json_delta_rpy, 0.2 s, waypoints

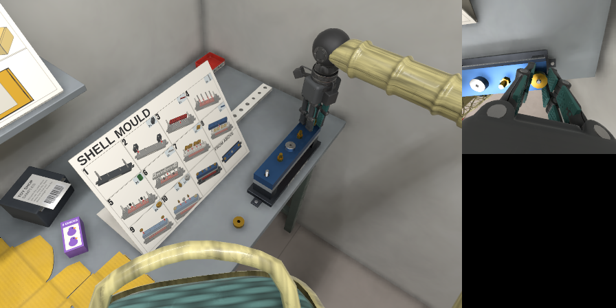R 788 -95 108, -1 0 -100, 66 -75 -1, 25. Camera 83 -4 778, 62 13 -78, 20 -98 0

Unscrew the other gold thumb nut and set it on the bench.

{"arm": {"position": {"x": 0.4, "y": -1.3, "z": 2.7}, "rotation": {"roll": 0.0, "pitch": 0.0, "yaw": 2.7}, "grip": 0.14}}
